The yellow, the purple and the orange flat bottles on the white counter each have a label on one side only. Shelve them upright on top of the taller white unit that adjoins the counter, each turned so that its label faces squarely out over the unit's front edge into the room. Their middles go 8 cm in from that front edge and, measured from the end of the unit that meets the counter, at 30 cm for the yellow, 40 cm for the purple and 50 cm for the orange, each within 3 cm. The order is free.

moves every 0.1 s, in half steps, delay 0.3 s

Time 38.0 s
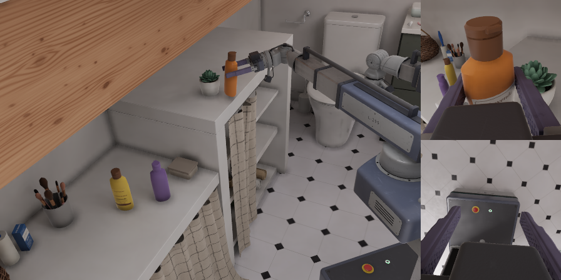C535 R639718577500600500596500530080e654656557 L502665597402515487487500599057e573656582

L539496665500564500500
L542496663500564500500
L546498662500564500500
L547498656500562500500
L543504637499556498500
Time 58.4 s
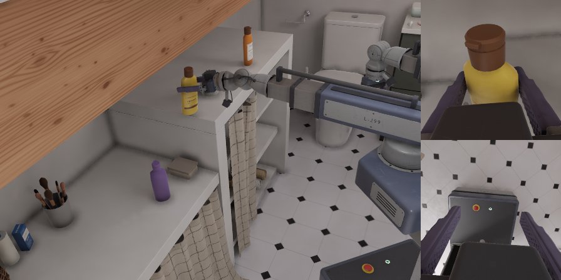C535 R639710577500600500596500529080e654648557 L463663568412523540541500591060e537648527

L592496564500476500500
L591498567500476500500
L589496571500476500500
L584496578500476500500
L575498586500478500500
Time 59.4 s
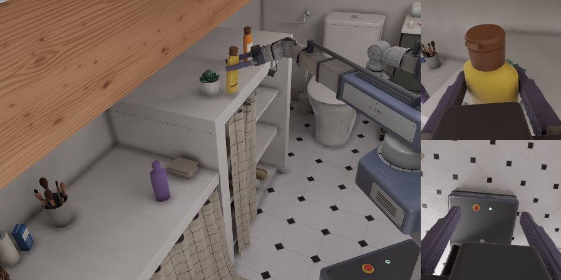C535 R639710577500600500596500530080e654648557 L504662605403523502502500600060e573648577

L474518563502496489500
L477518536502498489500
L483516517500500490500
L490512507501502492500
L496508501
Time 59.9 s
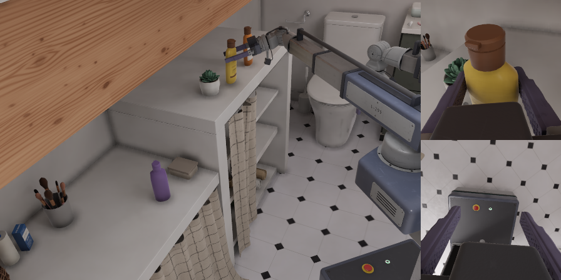C535 R639710577500600500596500530080e654648557 L501665628404528495494500600060e571648607

L499502498500500497500
hold
hold
hold
hold
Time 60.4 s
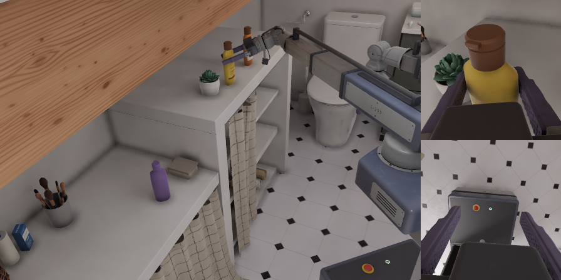C535 R639710577500600500596500529080e654648557 L499668630406533495495500600060e567648609

hold
L502496496
hold
hold
hold
L500498500500500500517
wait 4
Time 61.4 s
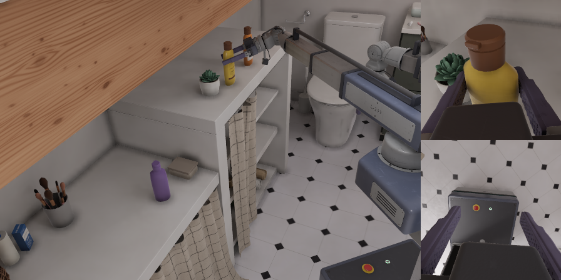C535 R639710577500600500596500530080e654648557 L499668629406533495495500600060e567648609

hold
L504498499
L510498500
L517498500
L528498502
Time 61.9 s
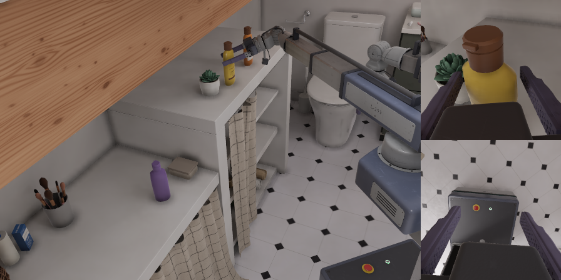C535 R639710577500600500596500530080e654648557 L499668629406533495495500600077e567648609

L542498499
L565498497
L579504482500498497500
L571516441500492490500
L551530396501486484500
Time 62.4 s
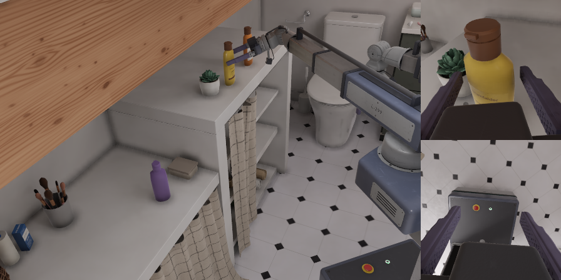C535 R639710577500600500596500530080e654648557 L503668630406533495495500600077e572648609

L522536367501482482500
L495536360503476480500
L461530365503470483500
L436526371502466486500
L413520380503462488500
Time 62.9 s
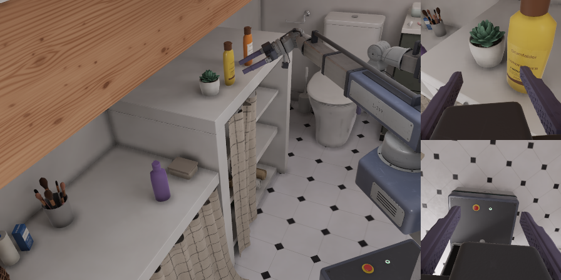C535 R639710577500600500596500530080e654648557 L518673613409541488487500599077e582648596

L403516387503460490500
L399514393504462492500
L401514391504462492500
L404518392506464491500
L410524397509464489500
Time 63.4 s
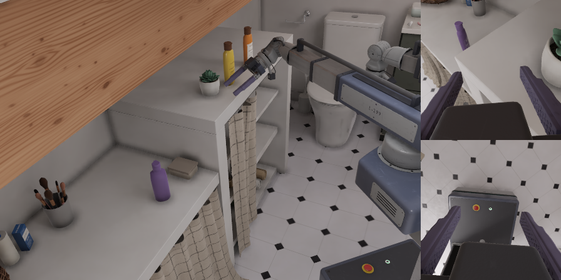C535 R639710577500600500596500529080e654648557 L502680581422551465459500591077e562648581

L416532405512466486500
L420538417517468483500
L425544431520468480500
L426546440525466480500
L430546452526462481500
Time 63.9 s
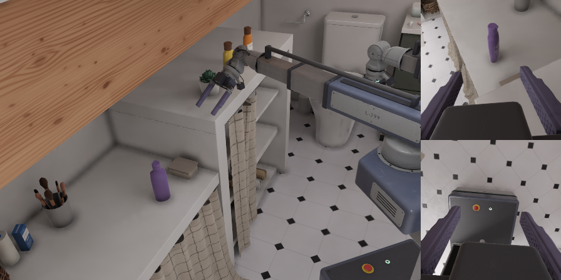C535 R639710577500600500596500530080e654648557 L478686555441561447433500574077e532648570

L430542462527458483500
L430538472528454484500
L426534480528452487500
L425530488530448490500
L422526495530446493500
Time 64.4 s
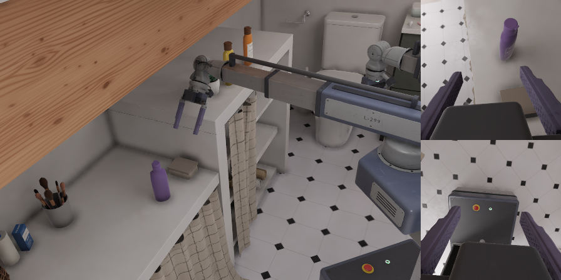C535 R639710577500600500596500530080e654648557 L460697541469579447413500550077e499648559

L424522498526446496500
L430516502523450498500
L447510502517462500500
L466504500511474502500
L484500502
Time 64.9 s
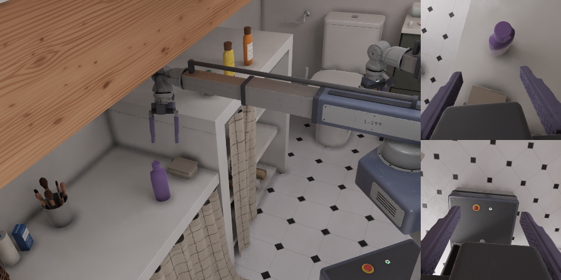C535 R639710577500600500596500530080e654647557 L440705538497592461400500507077e464647551

L496498501
hold
L503498500500500500500
hold
R503502500 L503500500
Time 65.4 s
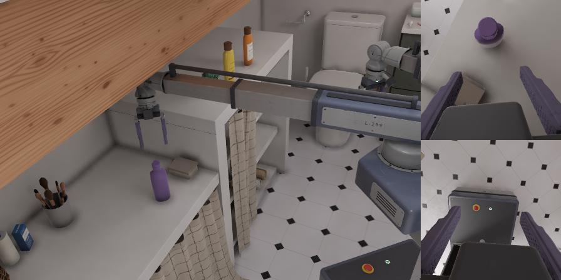C535 R639710577500600500596500530080e654647557 L432707539504595469401500487077e452647547

R503514500e500514500 L502510499e500514500
R503528500e500530500 L502526499e500530500
R502544499e500542500 L502542499e500542497
R502556499e500548500 L503556500e502548493
R502560499e500550500 L503558500e502550493
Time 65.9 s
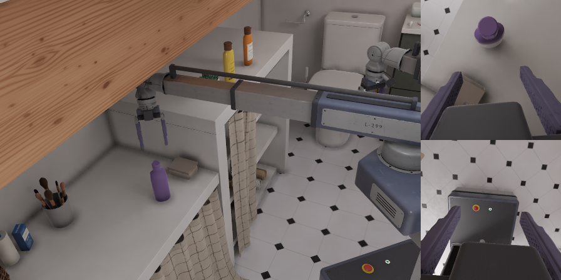C535 R639712577500600500596500530080e654648557 L432709538504595469401500487077e452648547

R501560502e500548500 L501556502e502548496
R501560502e498548501 L501556502e500548500
R501560502e500548500 L501556502e500548500
R502560499e500548500 L503556500e502548499
R502560499e500548500 L502554499e502548499
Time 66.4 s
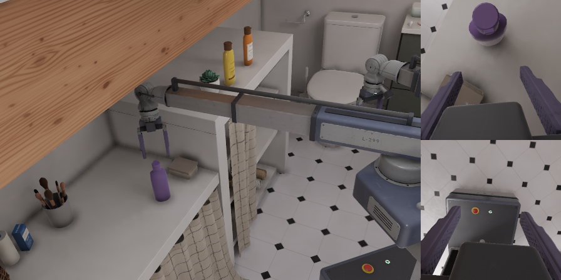C535 R639724577500600500596500530080e654660557 L432721538504596471401500487077e452660546

R502558499e500548500 L502554499e500548500
R503550500e500548500 L502546499e500548503
R503538500e500540500 L503534500e499540506
L501516502
hold
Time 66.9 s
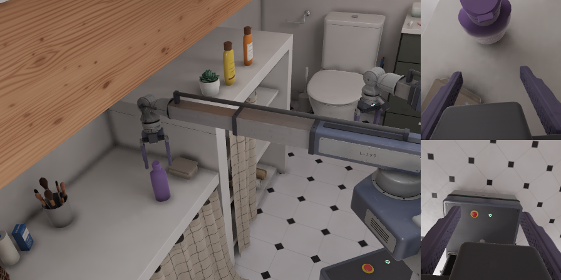C535 R639737577500600500596500530080e654673557 L432734538504595471401500487077e452673546

hold
hold
hold
L505498484500500500503
L508498464
L511498437
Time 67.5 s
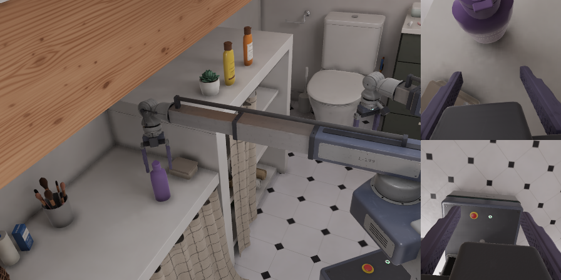C535 R639740577500600500596500530080e654678557 L432737538504595470401500487077e452678547

L512498425
L511498427
L508498447498502501500
L506498464
L504498478
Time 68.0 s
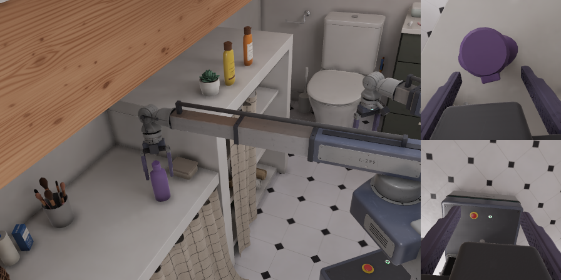C535 R639740577500600500596500530080e654678557 L434738526504595470401500487080e454678537

L503498490
hold
hold
L503498500500500500492
hold
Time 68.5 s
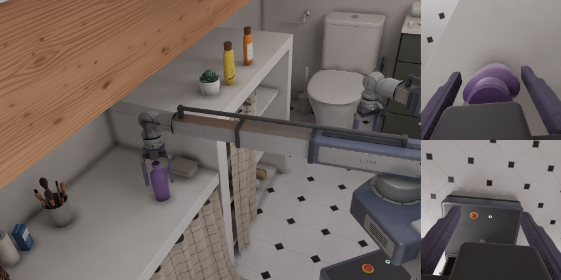C535 R639740577500600500596500530080e654678557 L435737519504595470401500488080e456678529

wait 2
L500498500500500500492
hold
L502498499500500500492
hold
L503496500498500501492
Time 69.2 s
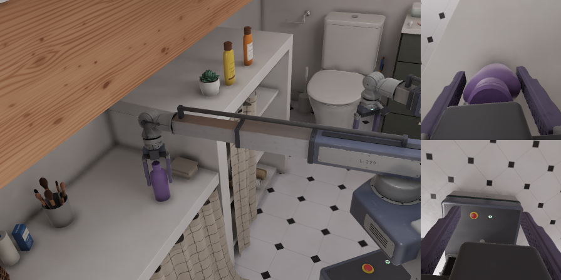C535 R639740577500600500596500530080e654678557 L435738519504595470401500488065e456678529

hold
hold
hold
R500496500 L503492500
R501484502e500486500 L503482500e497486500
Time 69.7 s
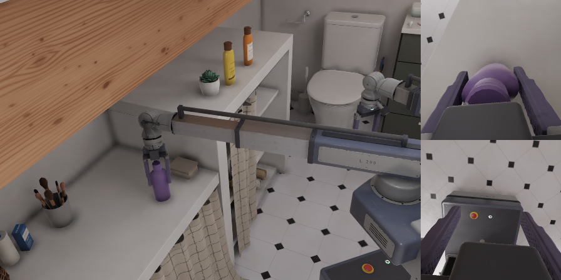C535 R639740577500600500596500529080e654678557 L435738519504595469401500488061e456678529

R503472500e500474500 L503470500e497474500
R503468500e500470500 L501466502e497470500
R502478499e500480500 L501476502e497480500
hold
hold
L502496499
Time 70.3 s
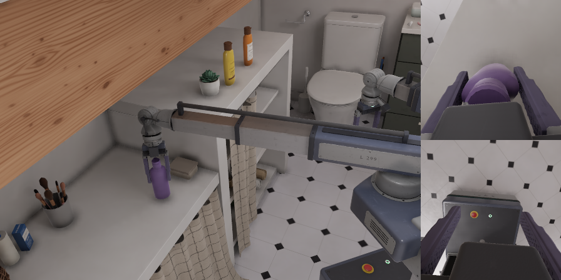C535 R639736577500600500596500530080e654674557 L435733519503595469401500488061e456674529

hold
hold
L506496498500506500500
L511496495500514500500
L519496489500528500500
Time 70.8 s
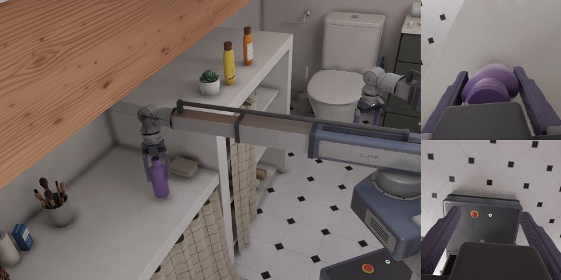C535 R639735577500600500596500530080e654673557 L435733519503595469401500488061e456673529

L527496483500540500500
L533496478500552500500
L540496476500560500500
L542496477500564500500
L541496478500564500500
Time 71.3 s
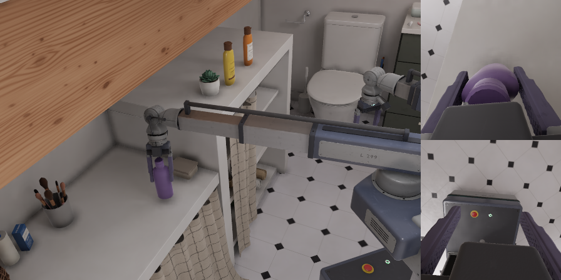C535 R639735577500600500596500530080e654673557 L438733516497595469400500509061e462673527

L536496481500556500500
L532496486500548500500
L526496491500536500500
L518496494500524500500
L509496496500512500500
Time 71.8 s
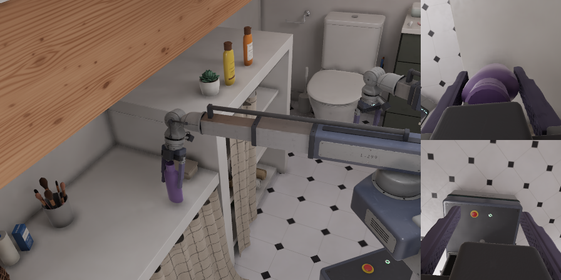C535 R639735577500600500596500530080e654673557 L448732511482595475418500557061e481673519

hold
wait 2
R503496500 L501494502
R503490500 L501488502
R503480500e500482500 L503476500e500482500
R501468502e500470500 L503464500e502470499
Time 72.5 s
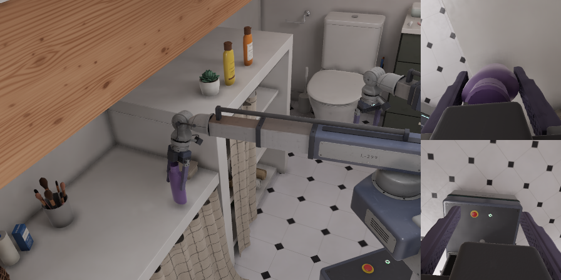C535 R639735577500600500596500530080e654673557 L450732510479595478428500569061e487673515

R501456502e500460500 L503454500e500460500
R502448499e500454500 L500446500e501454502
R502440499e500452500 L502438499e505452504
R502438499e500452500 L502434499e505452504
R501436502e500452500 L503434500e505452504
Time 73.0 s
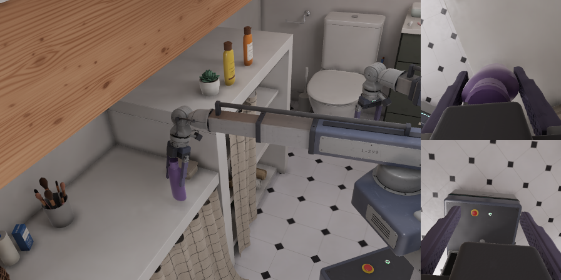C535 R639730577500600500596500530080e654667557 L450727510479595478428500569061e487667515

R503436500e500452500 L501434502e502452503
R503436500e500452500 L501436502e501452502
R503436500e500452500 L503438500e500452500
R501438502e500452500 L503438500e502452499
R501438502e500452500 L503438500e502452499
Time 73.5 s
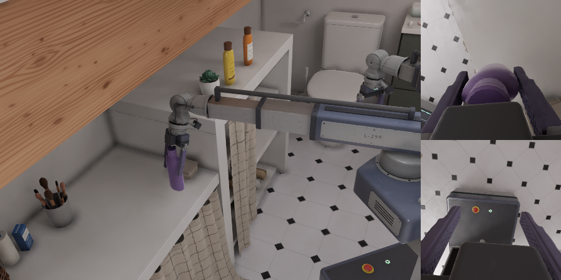C535 R639717577500600500596500530080e654654557 L450714510477594476428500569061e488654516

R502438499e500452500 L503438500e500452500
R502436499e500452500 L503436500e503452500
R502436499e500452500 L503436500e501452502
R503436500e500452500 L501436502e501452502
R503438500e500452500 L501438502e500452500
